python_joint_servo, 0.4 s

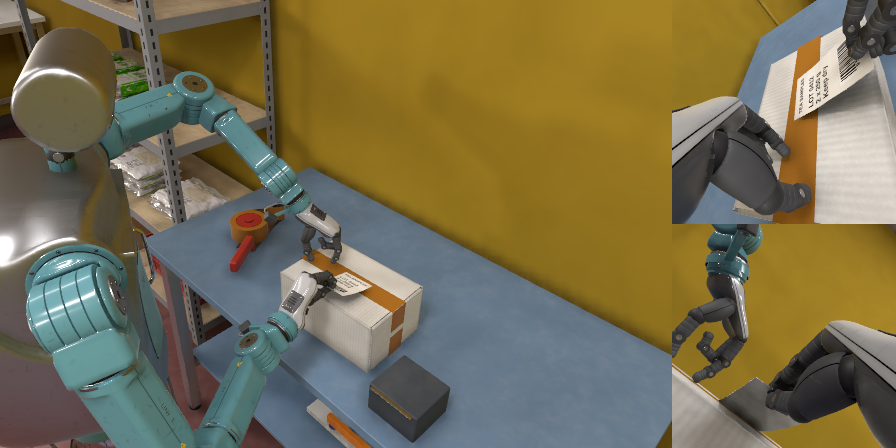R joints 19 23 -55 102 -95 -30 114, 492 7 938, 81 44 -40, 35 19 92, 0, tips 15 39 124, 19 49 125, 4 49 125. L joints 101 38 -119 102 55 -37 56, 531 135 910, -1 1 -100, -87 49 1, 22, tips 15 -21 124, 15 -73 126, 7 -43 74. Torso joints 325. Base. Camera 156 -831 1707, 32 76 -56, 93 -38 2
right.servo_j([0.332, 0.394, -0.967, 1.775, -1.653, -0.516, 1.998])
right.gripper.move(0.000)
right.move_thumb(0.015, 0.039, 0.124)
right.move_index(0.019, 0.049, 0.125)
right.move_middle(0.004, 0.049, 0.125)
left.servo_j([1.765, 0.669, -2.079, 1.782, 0.958, -0.646, 0.979])
left.gripper.move(0.022)
left.move_thumb(0.015, -0.021, 0.124)
left.move_index(0.015, -0.073, 0.126)
left.move_middle(0.007, -0.043, 0.074)
torso.move(0.325)
base.move(0.000, 0.000, 0.000)

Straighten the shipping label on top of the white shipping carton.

right.servo_j([0.497, 0.425, -1.008, 1.951, -0.748, -0.606, 1.246])
right.move_thumb(0.017, 0.058, 0.117)
right.move_index(0.019, 0.039, 0.121)
right.move_middle(0.005, 0.045, 0.123)
left.servo_j([1.760, 0.661, -2.085, 1.771, 0.968, -0.644, 0.970])
left.gripper.move(0.025)
left.move_thumb(0.016, -0.020, 0.124)
left.move_index(0.014, -0.078, 0.127)
left.move_middle(0.006, -0.044, 0.074)
